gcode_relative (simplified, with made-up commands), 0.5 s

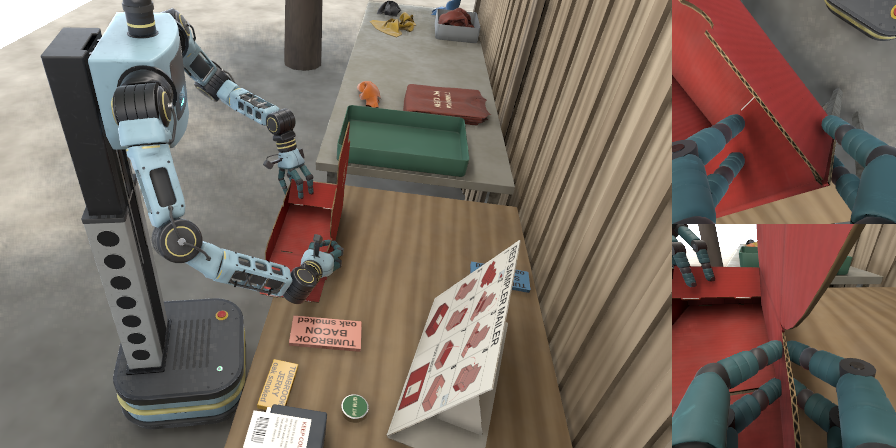R 485 -188 833, 47 84 -26, 88 -47 6, 0, tips 19 -7 128, 19 6 127, -19 5 128, -19 -7 127. L 418 85 841, 22 -32 -92, -48 79 -39, 64, tips 19 39 132, 19 -41 132, -19 -44 131, -19 41 131. Base. Camera 295 -1238 1770, 15 77 -62, 99 -14 6

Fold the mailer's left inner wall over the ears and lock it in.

T1 G91 G1 X0.3 Y-0.4 Z-0.2
T2 G91 G1 X-1.8 Y-0.2 Z-27.7 A13.0 B8.3 C0.2 S50.8
T2 M100 (thumb) 0.0 -3.9 -1.0
T2 M100 (index) 0.0 5.0 -1.0
T2 M100 (middle) 0.0 0.9 -0.2
T2 M100 (ring) 0.0 -4.5 -0.9
